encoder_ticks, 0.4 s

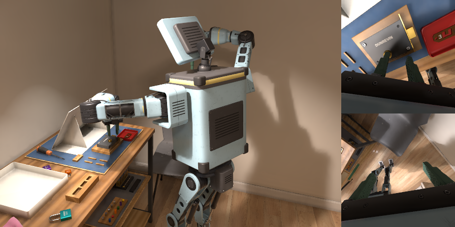R joints -16 137 32 92 131 -86 24, 436 -362 1259, 0 0 -100, 0 -100 0, 110. L joints 90 61 -94 109 -100 79 -136, 420 319 949, 1 1 -100, -11 -99 -1, 38. Torso joints 508. Base. Camera -921 972 1728, 71 -58 -40, -62 -79 3
1868,3604,2412,3096,3539,1067,2324,110,3076,2740,973,3292,915,2950,495,38,508,0,0,2048

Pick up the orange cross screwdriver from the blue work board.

1870,3604,2412,3096,3539,1066,2325,110,3097,2846,982,3350,934,2968,955,42,508,0,0,2048
